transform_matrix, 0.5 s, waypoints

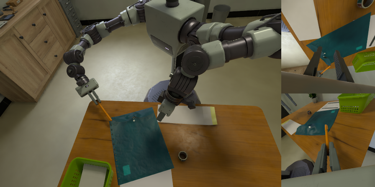R 606 36 807, 0 89 -45, 100 0 0, 9. L 431 324 862, 29 -17 -94, 88 43 19, 36. Camera 640 561 1450, -30 -53 -79, -78 61 -12
right matrix: 0.003 1.000 0.001 0.606 0.455 -0.002 0.891 0.036 0.891 -0.002 -0.455 0.807; gripper: 0.009
left matrix: -0.371 0.883 0.286 0.431 0.887 0.429 -0.172 0.324 -0.275 0.189 -0.943 0.862; gripper: 0.036

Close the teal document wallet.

right matrix: 0.002 1.000 0.000 0.609 0.454 -0.001 0.891 0.038 0.891 -0.002 -0.454 0.782; gripper: 0.000
left matrix: -0.820 0.560 0.121 0.500 0.547 0.828 -0.127 0.256 -0.171 -0.038 -0.984 0.840
